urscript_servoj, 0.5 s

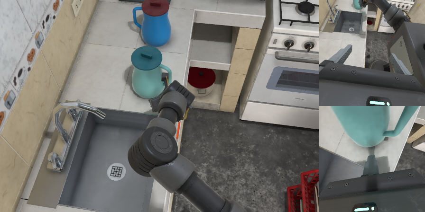R joints 115 20 102 93 50 -9 28, 431 -775 433, 32 -49 -81, -83 -56 1, 0. L joints 110 38 -43 125 -62 38 -62, 323 61 738, -7 -81 -58, -99 13 -7, 110. Torso joints 639. Camera 299 -89 1482, 10 -53 -84, -99 -16 -2
servoj([2.0009, 0.3547, 1.7824, 1.6276, 0.8694, -0.1656, 0.4962]) # right
rq_move(255) # right
servoj([1.9264, 0.6663, -0.7585, 2.1896, -1.0869, 0.6565, -1.0832]) # left
rq_move(0) # left
set_torso([0.639])

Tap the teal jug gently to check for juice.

servoj([1.9932, 0.4001, 1.7872, 1.5291, 0.8608, -0.1296, 0.5349]) # right
rq_move(254) # right
servoj([1.9250, 0.6691, -0.7573, 2.1906, -1.0864, 0.6581, -1.0840]) # left
